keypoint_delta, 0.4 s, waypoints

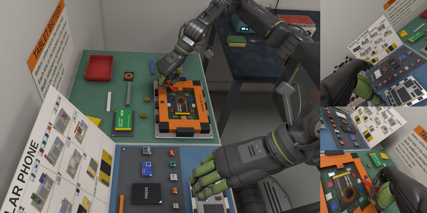R 74 643 715, 1 100 0, -82 1 -57, 1, tips 17 34 106, 19 57 108, 7 43 66, -10 41 59, -21 38 54. L 159 463 245, 0 100 0, 100 0 3, 96, tips 15 12 123, 21 -106 124, 4 -106 125, -13 -107 122, -28 -104 102. Base. Camera 710, 5 73 69, 100 -7 0

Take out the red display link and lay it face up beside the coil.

R403503630492500501506500499t500505498i500495498m500500500r500500499l501500500 L500500500 B500500500
